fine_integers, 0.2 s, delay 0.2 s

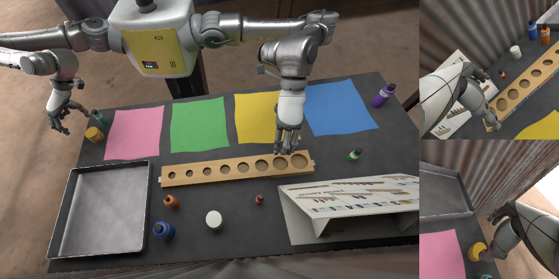R 440 -266 168, 1 0 -100, 78 -62 1, 78, tips 11 6 135, 25 102 136, 6 99 135, -11 43 70. L 475 479 196, 0 0 -100, -100 0 0, 104, tips 9 10 133, 25 -112 135, 7 -113 135, -11 -113 131. Base. Camera 816 373 759, -47 -16 -86, -12 99 -12
44030,-26568,16829,28249,13692,235,7817,1127,624,13454,2535,10177,13609,643,9946,13501,-1070,4335,6960,47488,47875,19626,22192,-22195,11,10370,877,990,13309,2492,-11246,13484,651,-11255,13531,-1136,-11313,13133,0,0,0

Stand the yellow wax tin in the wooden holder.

42293,-29099,13488,28328,13493,78,8897,1033,-189,13389,2541,10344,13594,647,10344,13556,-1070,4330,7152,47515,47894,19610,22206,-22211,0,10370,877,990,13309,2492,-11247,13485,651,-11255,13531,-1136,-11313,13133,0,1,-1
